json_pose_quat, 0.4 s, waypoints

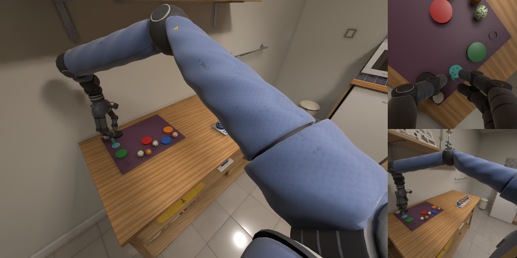R 868 115 103, -13 -2 -99, -86 50 10, 20, tips 0 -22 177, 15 21 178, -15 20 178. Base. Head -24 40. Camera 136 -36 626, 70 -31 -64, -41 -91 0
{"arm": {"position": [0.868, 0.115, 0.103], "rotation": [0.061, 0.501, -0.863, -0.022], "gripper": 0.020, "thumb": [0.000, -0.022, 0.177], "index": [0.015, 0.021, 0.178], "middle": [-0.015, 0.020, 0.178]}, "base": [0.000, 0.000, 0.000], "head": [-0.422, 0.695]}

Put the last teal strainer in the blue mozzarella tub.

{"arm": {"position": [0.871, 0.140, 0.088], "rotation": [0.059, 0.495, -0.866, -0.020], "index": [0.015, 0.021, 0.177], "middle": [-0.015, 0.019, 0.178]}}
